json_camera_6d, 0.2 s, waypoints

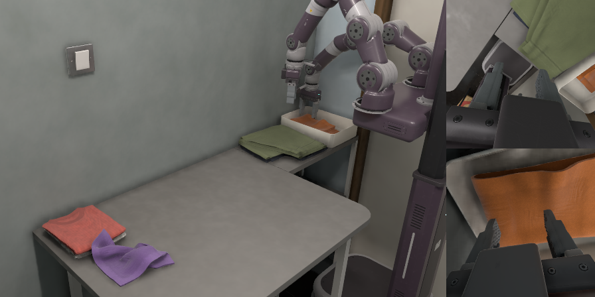R 413 -174 2283, -3 90 43, 68 34 -65, 65. L 269 -199 1849, -3 90 43, 26 -41 87, 49. Base. Camera 1667, 2 -90 -43
{"right": {"position": [0.413, -0.174, 2.283], "rotation": [0.733, -0.271, 0.624, 0.679, 0.339, -0.651], "gripper": 0.065}, "left": {"position": [0.269, -0.199, 1.849], "rotation": [-0.965, -0.138, 0.222, 0.260, -0.410, 0.874], "gripper": 0.049}, "base": [0.000, 0.000, 0.000]}

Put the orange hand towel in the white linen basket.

{"right": {"position": [0.413, -0.172, 2.284], "rotation": [0.733, -0.271, 0.624, 0.679, 0.339, -0.651], "gripper": 0.065}, "left": {"position": [0.269, -0.199, 1.849], "rotation": [-0.965, -0.137, 0.222, 0.260, -0.409, 0.875], "gripper": 0.049}, "base": [0.000, 0.000, 0.000]}
